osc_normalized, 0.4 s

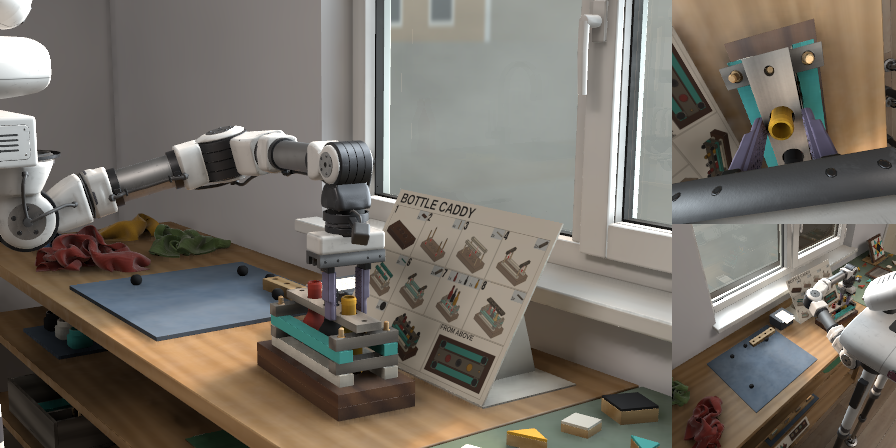R 583 -461 136, -1 -1 -100, -99 12 1, 41. Base. Camera -252 -1673 538, 55 82 -18, 83 -56 0

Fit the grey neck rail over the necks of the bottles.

[0.000, -0.001, -0.039, 0.000, 0.000, 0.000, 0.43, 0.000, 0.000, 0.000]
